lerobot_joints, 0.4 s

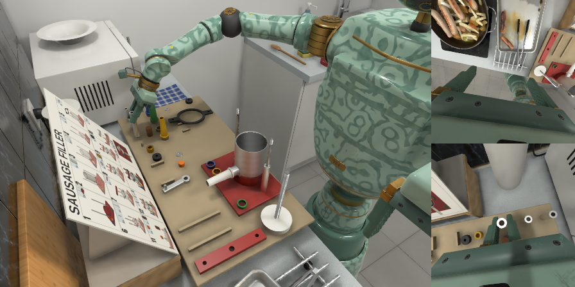R joints 95 61 -108 71 -104 47 2, 621 -485 151, 57 0 -82, 0 -100 0, 17. L joints 136 46 -115 81 162 -127 77, 477 324 412, 0 0 -100, 0 -100 0, 110. Torso joints 419. Base. Camera 741 336 730, -35 -65 -67, -88 48 -1
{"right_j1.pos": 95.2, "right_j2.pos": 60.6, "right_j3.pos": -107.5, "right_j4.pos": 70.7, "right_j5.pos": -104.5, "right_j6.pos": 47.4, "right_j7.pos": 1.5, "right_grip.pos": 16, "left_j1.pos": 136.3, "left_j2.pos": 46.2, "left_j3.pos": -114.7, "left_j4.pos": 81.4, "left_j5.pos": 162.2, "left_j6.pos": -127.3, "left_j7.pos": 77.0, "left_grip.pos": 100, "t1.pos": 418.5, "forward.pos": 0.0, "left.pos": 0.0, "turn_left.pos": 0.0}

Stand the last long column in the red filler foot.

{"right_j1.pos": 96.2, "right_j2.pos": 60.9, "right_j3.pos": -107.4, "right_j4.pos": 71.0, "right_j5.pos": -104.7, "right_j6.pos": 48.7, "right_j7.pos": 0.9, "right_grip.pos": 0, "left_j1.pos": 136.3, "left_j2.pos": 46.2, "left_j3.pos": -114.7, "left_j4.pos": 81.4, "left_j5.pos": 162.2, "left_j6.pos": -127.3, "left_j7.pos": 77.0, "left_grip.pos": 100, "t1.pos": 418.6, "forward.pos": 0.0, "left.pos": 0.1, "turn_left.pos": 0.0}
